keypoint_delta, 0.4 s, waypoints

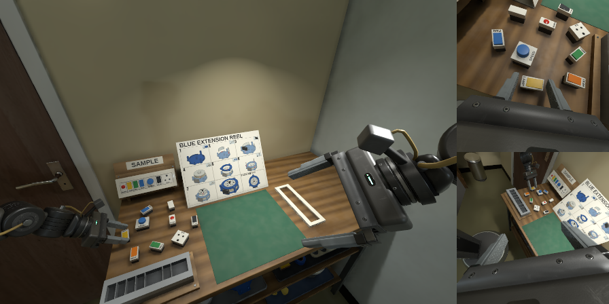R 130 230 222, -69 66 31, 3 -40 92, 110. L -386 580 418, 61 72 34, 48 0 -88, 57. Base. Camera 613, 0 49 87, 100 0 0

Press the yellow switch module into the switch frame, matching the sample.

R500500500 L500500500488501521511501479 B500500500
